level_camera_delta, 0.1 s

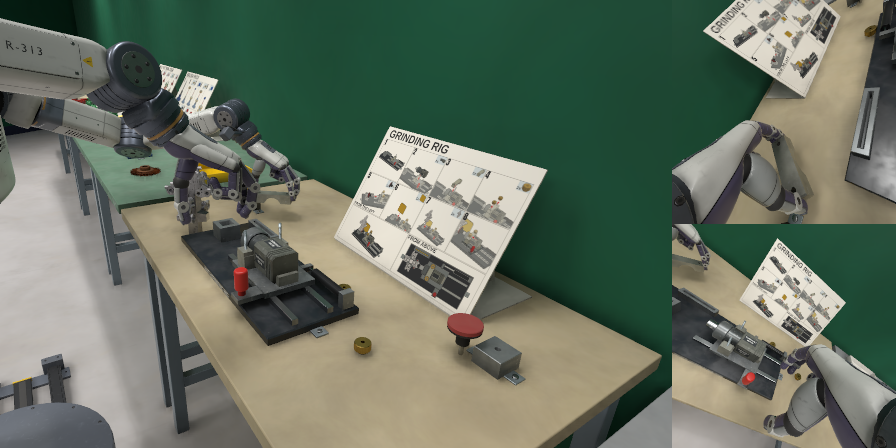R -173 254 647, 0 100 0, 88 0 48, 71, tips 15 4 124, 23 90 126, 6 90 125, -10 41 66, -22 39 59. L -151 392 1137, 0 100 0, -99 0 11, 91, tips 15 5 125, 23 -101 125, 6 -101 125, -10 -43 56, -22 -42 51. Base. Camera 466, 1 38 92, 100 -4 0

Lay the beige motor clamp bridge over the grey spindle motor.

R500500500500500500501t500500500i500500500m500500500r500500500l500500500 L498499501500500501485t503451497i499526502m500525499r500499500l500500500 B500500500
